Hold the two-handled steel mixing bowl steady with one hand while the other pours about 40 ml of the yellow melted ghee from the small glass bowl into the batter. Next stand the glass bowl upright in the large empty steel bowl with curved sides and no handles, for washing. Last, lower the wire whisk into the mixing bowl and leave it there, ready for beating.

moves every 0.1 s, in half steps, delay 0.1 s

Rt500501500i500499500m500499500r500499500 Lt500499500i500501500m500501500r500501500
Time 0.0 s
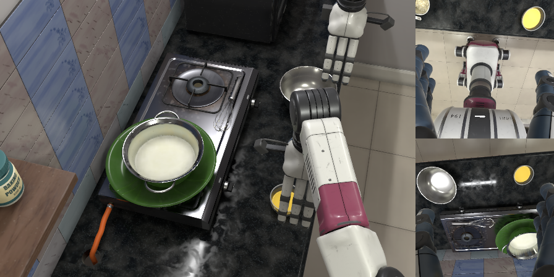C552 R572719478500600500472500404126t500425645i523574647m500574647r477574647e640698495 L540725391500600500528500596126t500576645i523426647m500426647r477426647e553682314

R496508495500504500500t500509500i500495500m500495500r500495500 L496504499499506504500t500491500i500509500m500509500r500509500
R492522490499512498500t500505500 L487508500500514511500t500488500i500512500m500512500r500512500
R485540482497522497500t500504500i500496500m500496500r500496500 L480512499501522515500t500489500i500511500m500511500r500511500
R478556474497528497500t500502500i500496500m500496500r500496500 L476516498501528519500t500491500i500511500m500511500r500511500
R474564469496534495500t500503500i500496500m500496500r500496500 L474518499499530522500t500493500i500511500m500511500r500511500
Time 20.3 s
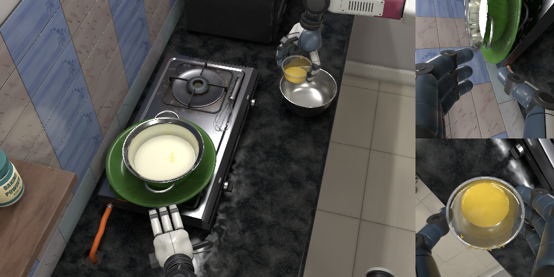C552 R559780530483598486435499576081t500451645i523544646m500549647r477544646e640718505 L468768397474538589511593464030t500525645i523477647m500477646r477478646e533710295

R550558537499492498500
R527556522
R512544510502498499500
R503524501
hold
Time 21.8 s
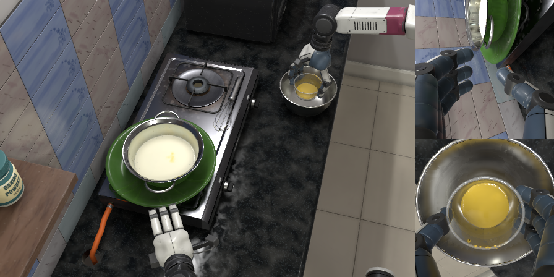C552 R569808537485598486431500572081t500451645i523544646m500549647r477544646e646731508 L468768398474538589511593464030t500525645i523477647m500477646r477478646e533710295

R500532500
R500524500
R500518500t500513500i500492500m500492500r500492500
R500510500t500504500i500497500m500497500r500497500
Rt500499500i500501500m500501500r500501500
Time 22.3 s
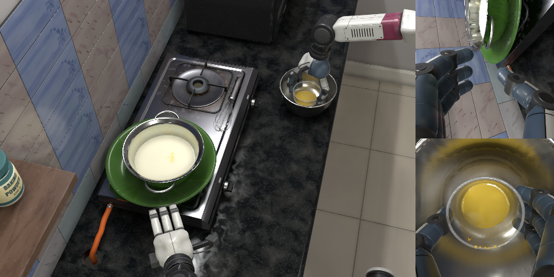C552 R569816537485598486431500572082t500450645i523544647m500550647r477544647e643732509 L468768398474538589511593464030t500525645i523477647m500477646r477478646e533710295

Rt500498500i500502500m500502500r500502500
Rt500497500i500503500m500503500r500503500
Rt500496500i500504500m500504500r500504500
Rt500492500i500511500m500508500r500510500
Rt500494500i500509500m500505500
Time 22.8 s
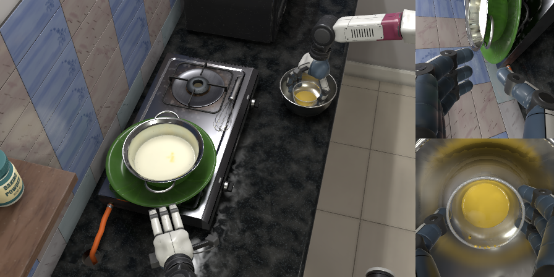C552 R569816537485598486431500572092t500445645i523549647m500555647r477549647e644732509 L468768397474538589511593464030t500525645i523477647m500477646r477478646e533710295

Rt500497500m500501500
hold
hold
hold
hold
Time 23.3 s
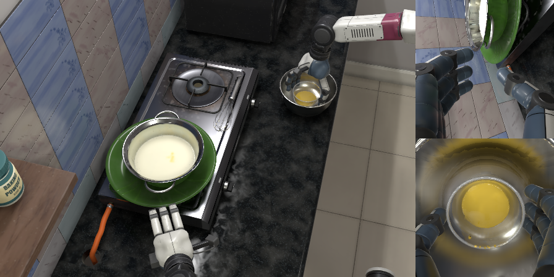C552 R569816537485598486431500572096t500443645i523555647m500556647r477556647e643732509 L468768397474538589511593464030t500525645i523477647m500477646r477478646e533710295

hold
hold
hold
hold
hold
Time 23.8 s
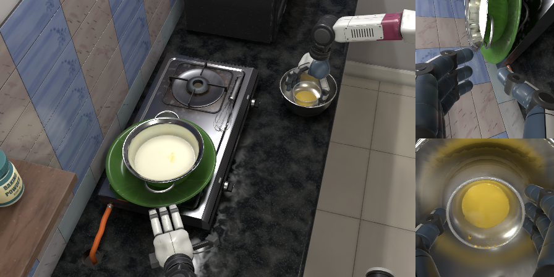C552 R569816537485598486431500572096t500443645i523555647m500556647r477556647e643732509 L468768397474538589511593464030t500525645i523477647m500477646r477478646e533710295

hold
hold
R500480500
R500458500t500507500i500496500m500496500r500496500
R500434500t500515500i500488500m500488500r500488500e515492499
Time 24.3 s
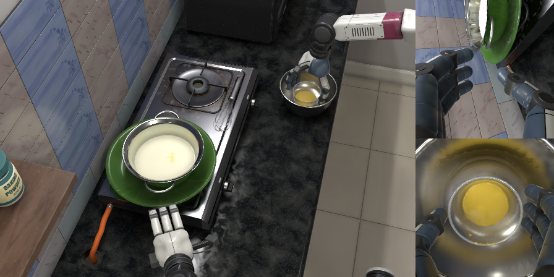C552 R569813537485598486431500572096t500443645i523555647m500556647r477556647e644732509 L468768398474538589511593464030t500525645i523477647m500477646r477478646e533710295

R498418501i500488500r500488500
R482410496502496499500t500508500i500488500m500488500r500488500
R459412492504490499500t500504500i500488500m500488500r500488500
R432430484506484500500t500502500i500488500m500488500r500488500
R411452479509478501500t500504500i500488500m500488500r500488500
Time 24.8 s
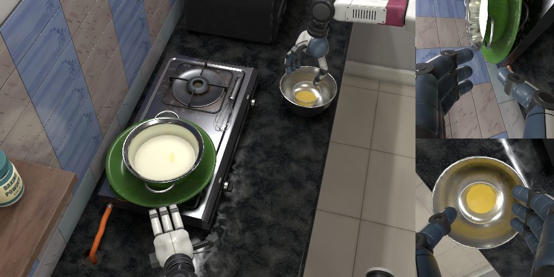C552 R563791536485598487428498569067t500455645i523539647m500540647r477539647e643725507 L468768397474538589511593464030t500525645i523477647m500477646r477478646e533710295

R401468479509476501500t500507500i500488500m500488500r500488500
R398476478510476503500t500511500i500489500m500488500r500489500
R397484476510476505500t500512500i500495500m500495500r500495500e406494470 Le500500500
R396488476510476505500t500512500i500496500m500495500r500495500e405506467
R396496476510476505500i500499500m500499500r500499500
